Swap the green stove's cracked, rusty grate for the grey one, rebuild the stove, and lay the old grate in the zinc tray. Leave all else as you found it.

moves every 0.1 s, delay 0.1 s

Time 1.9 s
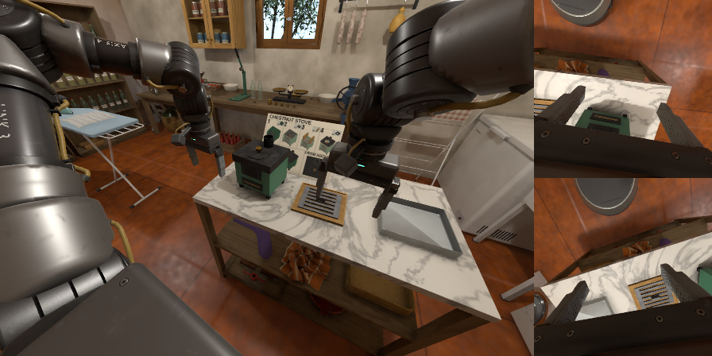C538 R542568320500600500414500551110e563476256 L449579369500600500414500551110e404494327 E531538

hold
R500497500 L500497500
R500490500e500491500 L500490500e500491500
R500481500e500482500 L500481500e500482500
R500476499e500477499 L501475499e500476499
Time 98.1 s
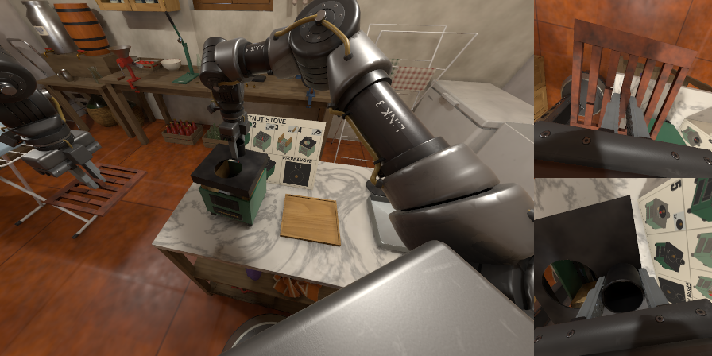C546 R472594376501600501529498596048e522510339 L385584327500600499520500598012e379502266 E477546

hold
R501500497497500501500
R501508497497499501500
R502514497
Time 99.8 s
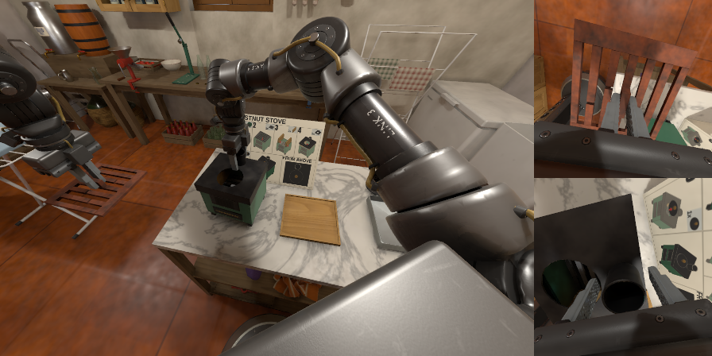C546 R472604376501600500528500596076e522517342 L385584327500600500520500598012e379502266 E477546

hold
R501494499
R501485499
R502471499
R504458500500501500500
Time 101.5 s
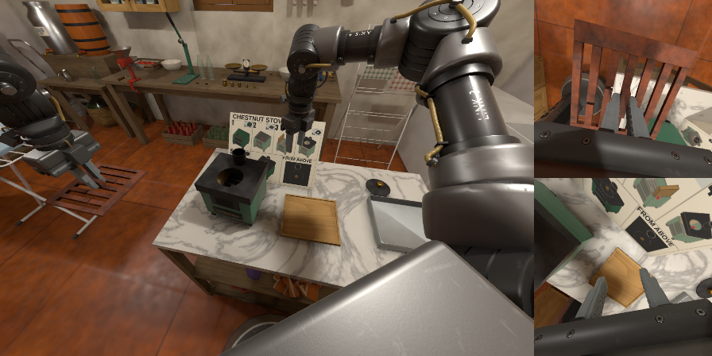C546 R527592380500600499575500566050e577510344 L385584327500600500520500598012e379502266 E477546

R554514503500516499500e541510491
R554514503501516500500e539512491
R554516502500516500500
R554517503500516500500
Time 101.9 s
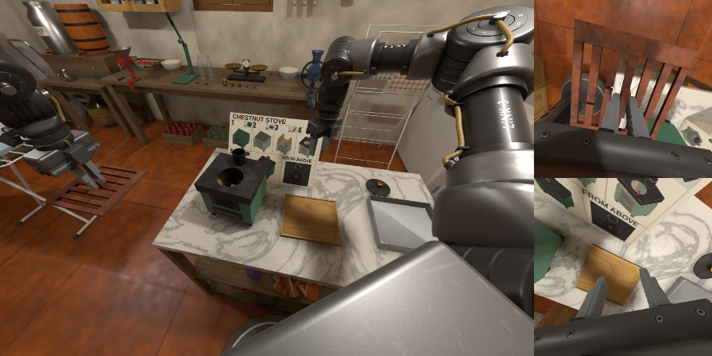C546 R550598383500600500588500547050e595515341 L385584327500600500520500598012e379502266 E478546

R554518503500515500500
R554518503500515500500
R553518502500515499500
R552518502501516499500
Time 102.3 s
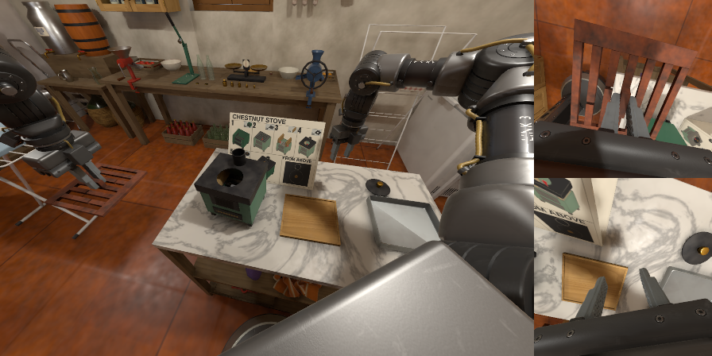C546 R572606384500600499597500526050e608523336 L385584327500600500520500598012e379502266 E477546

R552520503501516500500e523514487
R553521503501515500500
R552522503500515500500
R551523502500515500500
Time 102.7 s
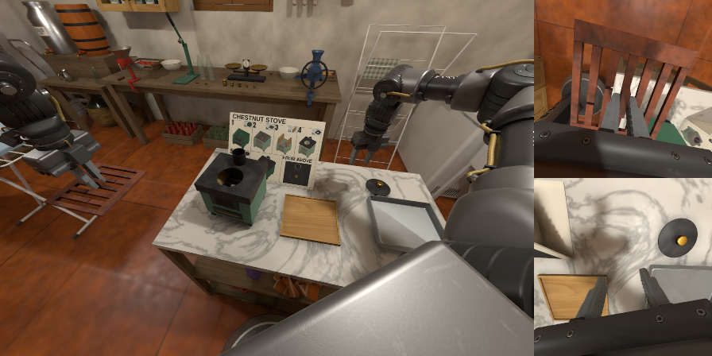C546 R593614386500600500600500504050e616529332 L385583327500600500521500598012e379502266 E477546

R550525503501515500500
R549526503501514499500e510523496
R547529502500513499500e506525499
R543532502500512500500e502526502
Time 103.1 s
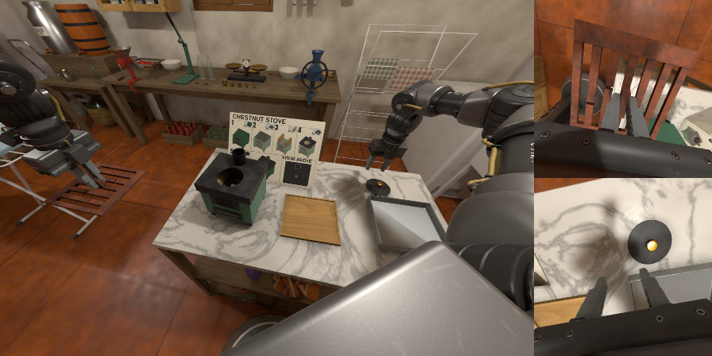C546 R611624388500600500599500485050e620536330 L385584327500600500520500598012e379502266 E477546

R533531502501510500500e500524502
R520526501501506499500
R509517501
R503507500501501500500
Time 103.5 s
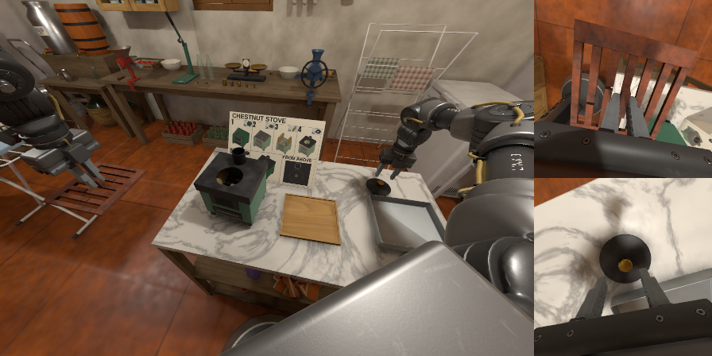C546 R626636388500600500596500471050e619545331 L385582327500600500521500598012e379501266 E477546

R500501499
R500500499500500500500
hold
hold
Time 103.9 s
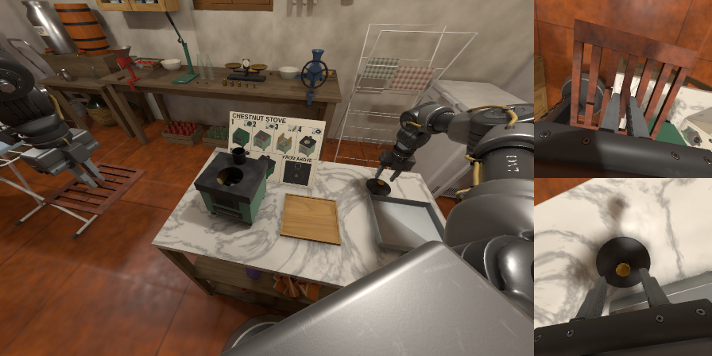C546 R626637389500600500595500470050e619545331 L385583327500600500520500598012e380501266 E477546

hold
hold
R499499499
R499499500
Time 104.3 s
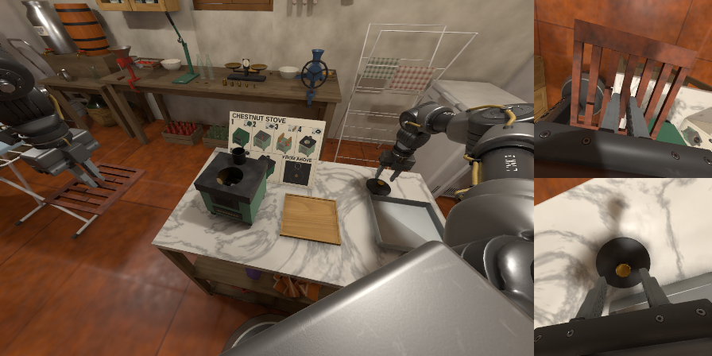C546 R626638389500600500596500470050e619545332 L385583327500600500520500598012e380501266 E477546

hold
hold
hold
R501507499
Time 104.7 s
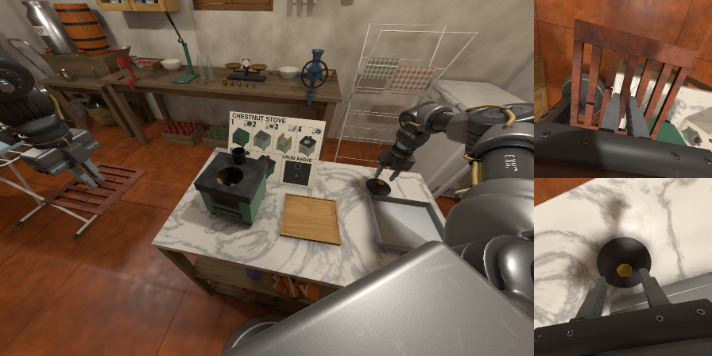C546 R626637389500600500596500470050e619545332 L385583327500600500520500598012e380501266 E477546

R501515499
R501522499
R501524499
R501521499
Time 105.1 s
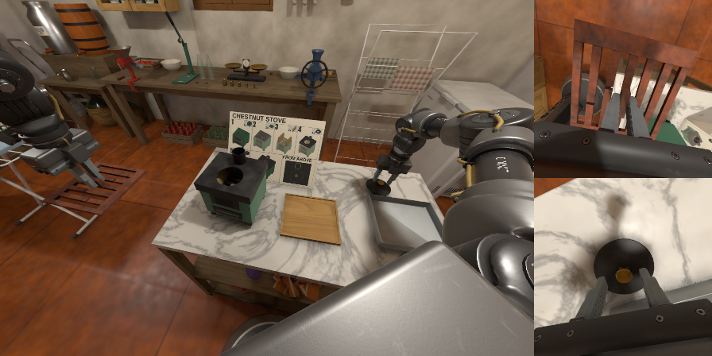C546 R626644389500600500596500470050e618548333 L385583327500600500520500598012e379501266 E477546

R501515499
R500508499
hold
hold
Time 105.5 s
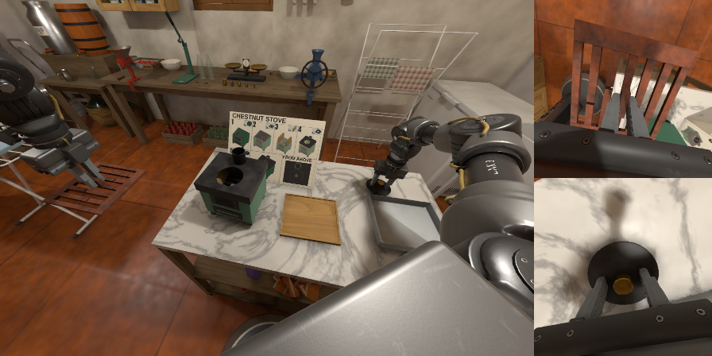C546 R626650389500600500596500470050e617552334 L385583327500600500520500598012e379501266 E477546

R501499500500500500460
R501499500500500500460
R500500499500500500460
R500500499500500500464
hold
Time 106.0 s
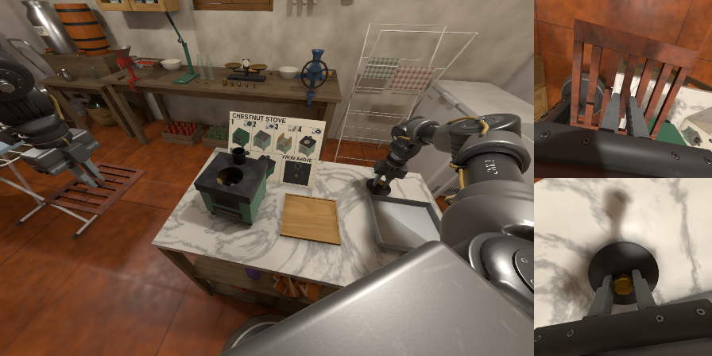C546 R626650389500600500596500470026e617552334 L385583327500600500520500598012e380501266 E477546

hold
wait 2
R498489499
R494478498
R483465496
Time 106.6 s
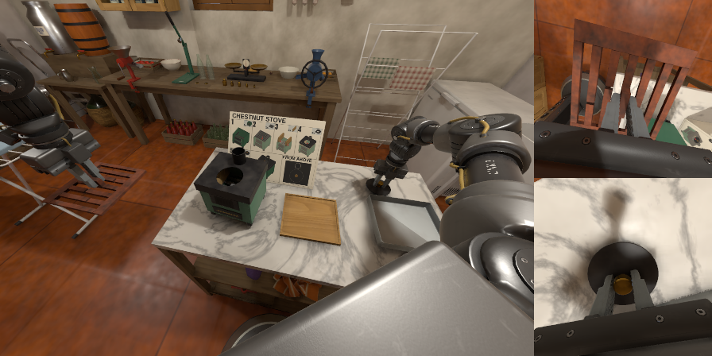C546 R626649389500600500596500471025e617551333 L385583327500600500520500598012e379501266 E477546

R471457493
R460455492
R455460491
R451464491
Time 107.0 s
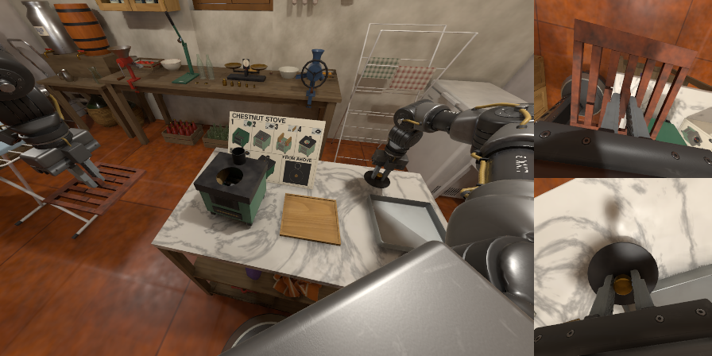C546 R615634387500600500596500470025e621543329 L385582327500600500520500598012e379501266 E477546

R450467491
R449469490e492481505
R447470489e487476508
R447471489e483475510
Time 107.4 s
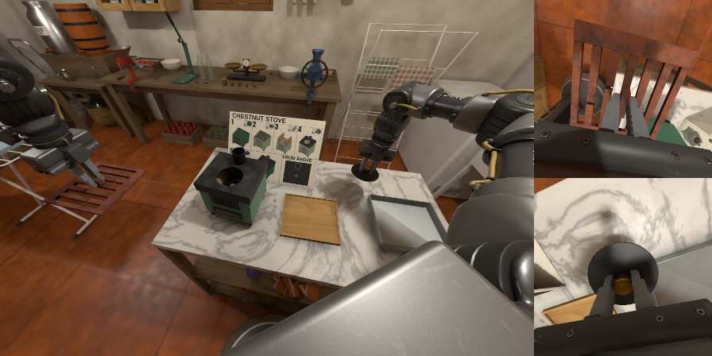C546 R595620382500600500596500470025e620537329 L385583327500600500520500598012e379501266 E477546

R445472489e478473512
R445474489e475474513
R446475489e473473512
R445476488e469474513
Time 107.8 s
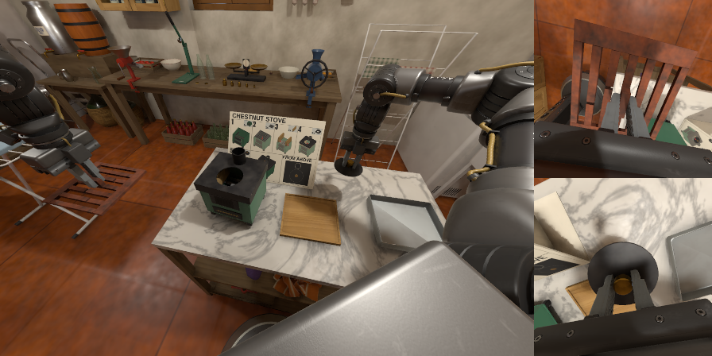C546 R573609378500600500596500470025e612527334 L385583327500600500520500598012e380501266 E477546

R445476488e467476513
R445477489e462474512
R444478489e460474510
R444479489e459477509
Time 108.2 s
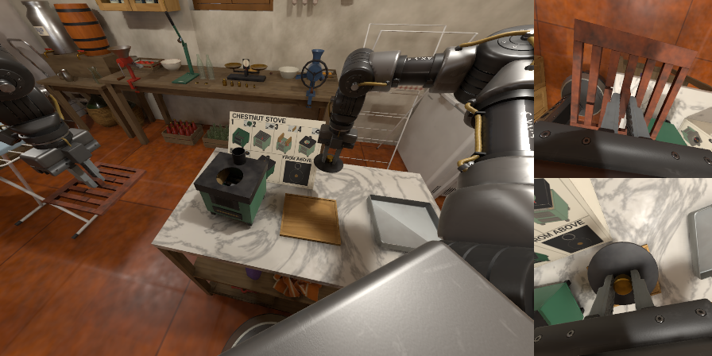C546 R547599373500600500596500470025e594513340 L385583327500600500520500598012e379501266 E477546

R444479488e458482509
R445481488e457485508
R445482488e454481504
R445482489e451478500
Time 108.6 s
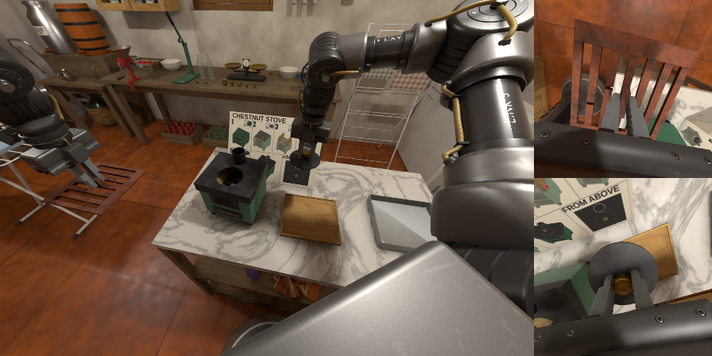C546 R524592368500600500596500470025e576506343 L385583327500600500520500598012e380501266 E477546

R444482489e450481498
R443485488e450488498
R444486488e450492497
R444488489e449495495
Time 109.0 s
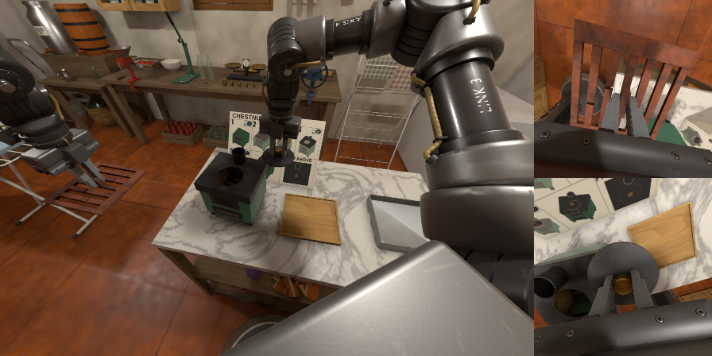C546 R504586364500600500595500470025e560501342 L385583327500600500520500598012e380501266 E477546

R444490489e447497493
R443494488e445501491
R444500488e447505490
R456516490e457514496
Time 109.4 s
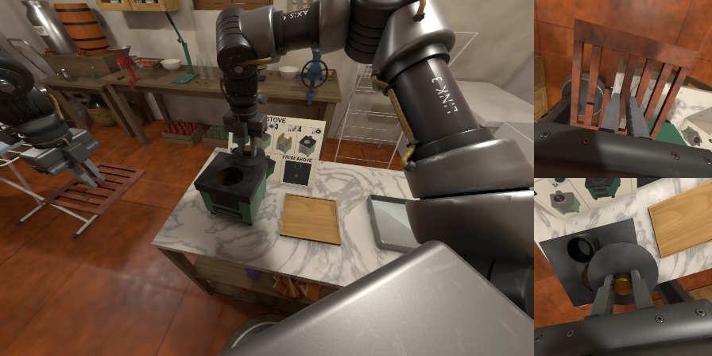C546 R480583359500600500596499470025e537500339 L385582327500600500520500598012e380501266 E477546

R470530493e470521502
R486534497e485522506
R497528500e495518507
R503514500e501509505
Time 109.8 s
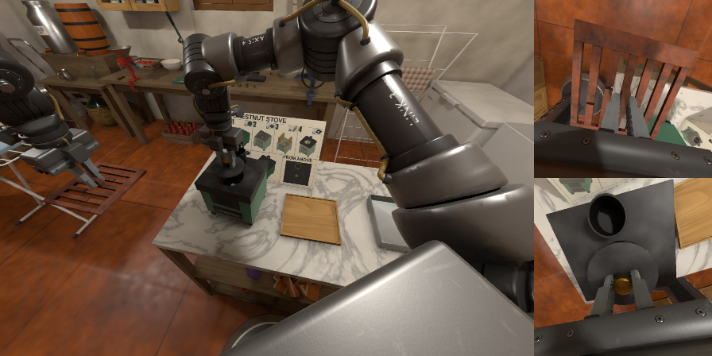C546 R465595356500600500596500470025e523509339 L385583327500600500520500598012e380501266 E477546

R503503499e502502502
hold
hold
hold
